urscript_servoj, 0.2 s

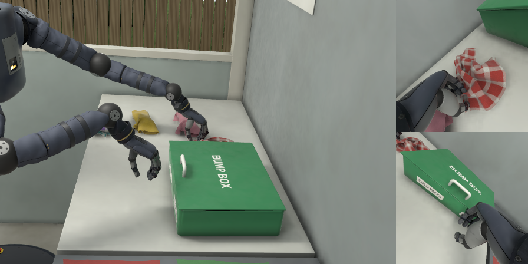R joints 37 43 -42 104 36 -71 33, 573 -219 118, 0 0 -100, 99 17 0, 21, tips 15 29 124, 21 65 125, 4 65 125, -13 65 122, -27 67 109. L joints 57 23 -57 39 43 -42 23, 739 293 16, 0 0 -100, -100 -8 0, 20, tips 15 -28 124, 21 -62 126, 4 -63 125, -13 -61 122, -27 -70 110. Torso joints 748. Base. Camera 684 -1540 832, 3 92 -39, 100 0 8
servoj([0.6451, 0.7482, -0.7399, 1.8145, 0.6337, -1.2379, 0.5702]) # right
rq_move(200) # right
set_thumb([0.015, 0.029, 0.124]) # right
set_index([0.021, 0.065, 0.125]) # right
set_middle([0.004, 0.065, 0.125]) # right
set_ring([-0.013, 0.065, 0.122]) # right
set_little([-0.027, 0.067, 0.109]) # right
servoj([0.9897, 0.4042, -0.9913, 0.6849, 0.7530, -0.7366, 0.3948]) # left
rq_move(202) # left
set_thumb([0.015, -0.028, 0.124]) # left
set_index([0.021, -0.062, 0.126]) # left
set_middle([0.004, -0.063, 0.125]) # left
set_ring([-0.013, -0.061, 0.122]) # left
set_little([-0.027, -0.070, 0.110]) # left
set_torso([0.748])
set_base([0.000, 0.000, 0.0000])

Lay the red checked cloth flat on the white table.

servoj([0.6465, 0.7466, -0.7405, 1.8122, 0.6338, -1.2384, 0.5693]) # right
set_index([0.021, 0.064, 0.125]) # right
set_ring([-0.013, 0.066, 0.122]) # right
servoj([0.9897, 0.3999, -0.9918, 0.6738, 0.7561, -0.7340, 0.3887]) # left
rq_move(225) # left
set_thumb([0.015, -0.033, 0.124]) # left
set_index([0.021, -0.056, 0.126]) # left
set_middle([0.004, -0.059, 0.125]) # left
set_ring([-0.013, -0.056, 0.122]) # left
set_little([-0.027, -0.065, 0.110]) # left
set_base([0.000, 0.000, -0.0003])
